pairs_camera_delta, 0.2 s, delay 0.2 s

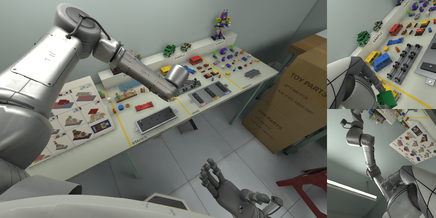R 164 163 334, -25 -71 -65, -75 -28 60, 104, tips 9 -10 133, 25 112 135, 7 113 135, -11 113 131. L 67 -96 783, 0 59 81, 2 81 -59, 14, tips 15 -29 134, 18 -69 135, 7 -49 68, -11 -47 60. Base. Camera 698, 0 -60 -80

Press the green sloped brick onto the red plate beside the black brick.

R: position x=+0 y=+0 z=+0 rotation rx=-0.1 ry=+0.0 rz=+0.0 thumb thumb_x=+0 thumb_y=+0 thumb_z=+0 index index_x=+0 index_y=+0 index_z=+0 middle middle_x=+0 middle_y=+0 middle_z=+0 ring ring_x=+0 ring_y=+0 ring_z=+0 | L: position x=-93 y=-43 z=-7 rotation rx=+1.4 ry=-1.1 rz=-1.5 grip=-14 thumb thumb_x=+4 thumb_y=-36 thumb_z=-14 index index_x=+5 index_y=+35 index_z=-17 middle middle_x=+0 middle_y=+0 middle_z=+0 ring ring_x=+0 ring_y=+0 ring_z=+0 | base forward=+0 left=+0 turn_left=+0.0
